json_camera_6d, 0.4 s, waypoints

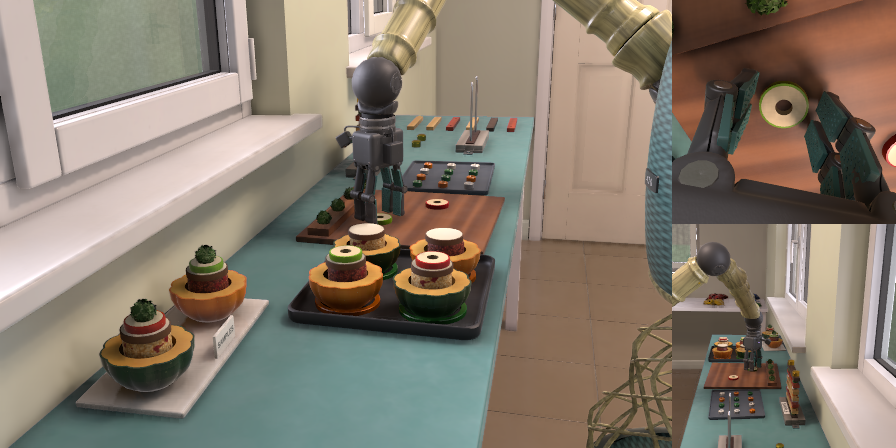R 80 -28 1309, 4 95 32, 76 -23 60, 56. Camera 431, -4 -95 -32
{"arm": {"position": [0.080, -0.028, 1.309], "rotation": [-0.643, -0.220, 0.734, 0.765, -0.235, 0.600], "gripper": 0.056}}

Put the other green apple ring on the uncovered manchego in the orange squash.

{"arm": {"position": [0.081, -0.022, 1.311], "rotation": [-0.642, -0.220, 0.734, 0.766, -0.232, 0.600], "gripper": 0.041}}
